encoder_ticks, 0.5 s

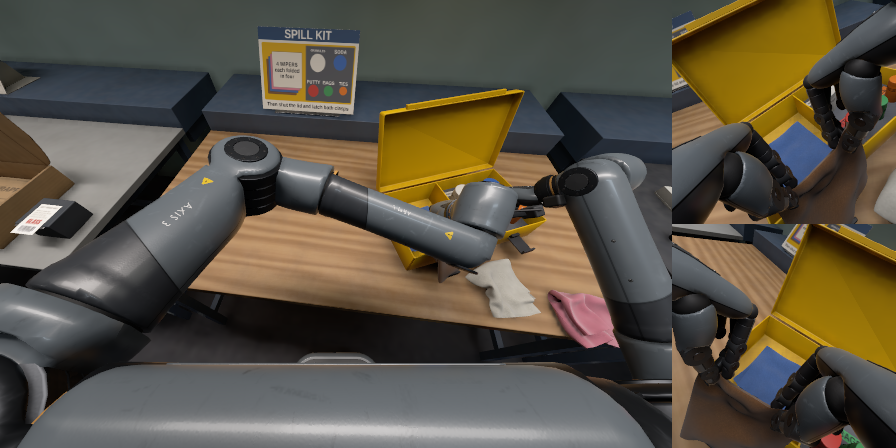R joints -6 51 16 122 73 -90 1, 440 -366 194, -26 14 -95, 90 38 -19, 0, tips 16 37 124, 24 53 126, 6 55 124, -14 42 57. L joints 87 3 -86 94 51 -81 125, 413 -278 191, -14 -25 -96, -98 -9 17, 0, tips 17 -36 125, 24 -52 125, 6 -51 125, -14 -43 56. Torso joints 712. Base. Head 0 55. Camera 122 0 655, 57 0 -82, 0 -100 0
1975,2626,2229,3442,2874,1024,2064,0,16,37,124,24,53,126,6,55,124,-14,42,57,3034,2082,1071,3117,2631,1127,3468,0,17,-36,125,24,-52,125,6,-51,125,-14,-43,56,712,0,0,2048,2049,2675

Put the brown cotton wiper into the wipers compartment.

2094,2652,2109,3343,2854,1004,2099,0,19,56,117,23,40,121,6,49,121,-13,42,57,2994,2112,1088,3066,2672,1193,3384,0,19,-58,117,23,-39,120,6,-43,120,-13,-42,56,712,0,0,2048,2049,2674
